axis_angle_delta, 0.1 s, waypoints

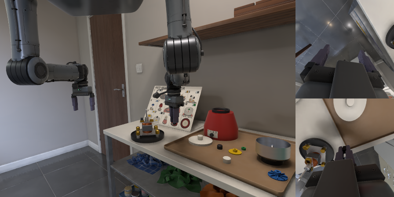R 282 -261 132, 0 0 -100, -87 -50 0, 11. L 381 234 189, 0 0 -100, -15 -99 0, 94. Base. Camera -559 -178 365, 99 5 -14, 5 -100 -5

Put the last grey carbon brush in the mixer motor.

right position: 6.7 7.3 1.0; rotation: -0.01 0.00 -1.00 13.6; gripper: 0.8
left position: 0.0 0.0 0.0; rotation: 0.08 -0.10 0.99 0.3
base: 0.0 0.0 0.0
